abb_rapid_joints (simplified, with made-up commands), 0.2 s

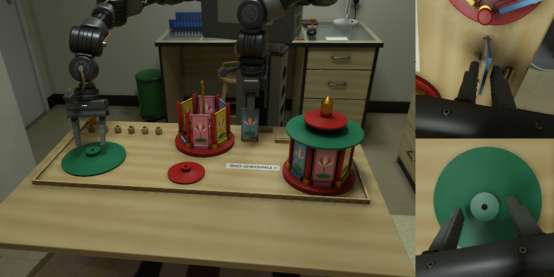R joints 88 18 -109 44 -55 11 -83, 754 -258 63, 32 14 -94, 42 -91 0, 62. L joints 108 17 -121 107 -61 9 104, 495 146 107, 0 0 -100, -96 -28 0, 18. Torso joints 696. Base. Camera 1472 455 595, -79 -37 -49, -40 91 -4
T_ROB_R: MoveAbsJ [88.3,18.5,-108.5,44.1,-54.7,10.6,-83.1], v10, fine, tool0;
T_ROB_R: g_MoveTo 61.7;
T_ROB_L: MoveAbsJ [107.8,17.1,-121.0,107.4,-60.8,8.8,104.1], v10, fine, tool0;
T_ROB_L: g_MoveTo 18.0;
Set_torso [695.8];
Set_base [0.0,0.0,0.0];

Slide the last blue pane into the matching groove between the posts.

T_ROB_L: MoveAbsJ [107.7,17.1,-121.0,107.4,-60.8,8.8,104.2], v10, fine, tool0;
T_ROB_L: g_MoveTo 0.0;
